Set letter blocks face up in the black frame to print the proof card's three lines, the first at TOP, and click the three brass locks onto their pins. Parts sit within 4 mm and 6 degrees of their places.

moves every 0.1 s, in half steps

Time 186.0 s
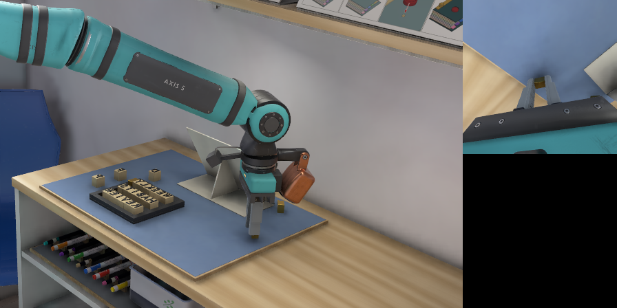C521 R519667583500600500482500598021

R493448503
R482450511500506500500
R463458522500514500500
R432472539500526500500
R403482554500536500500
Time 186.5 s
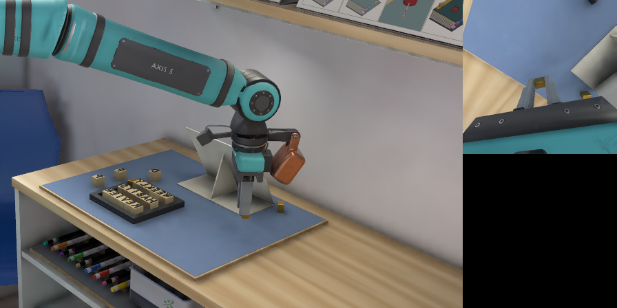C521 R512659588500600500492500600021

R380488567500544500500
R370492573500548500500
R365494574500550500500
R364496576500552502500
R362494575502552502500
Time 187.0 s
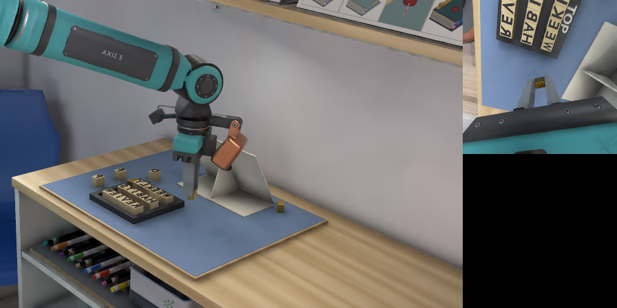C521 R484658603500600499528500596021

R364496577502552501500
R363496577503552501500
R369496575501550502500
R380498568501546502500
R397498558501540502500
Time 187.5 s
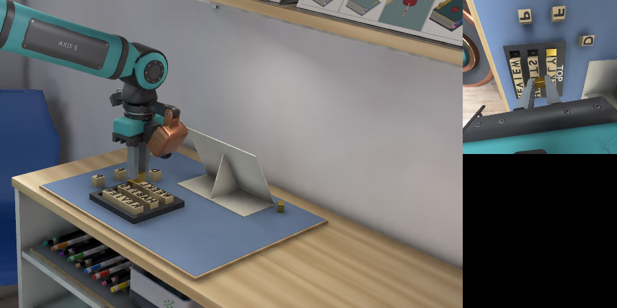C521 R457658619500600500560500580021

R421502544501530502500
R445506531501520502500
R468512518501512501500
R484512509
hold
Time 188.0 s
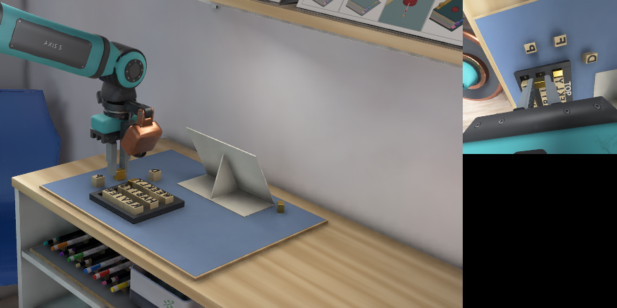C521 R448660624499600501570500571021

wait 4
R500498497
hold
R500498497
hold
hold
R501502499
R501508499
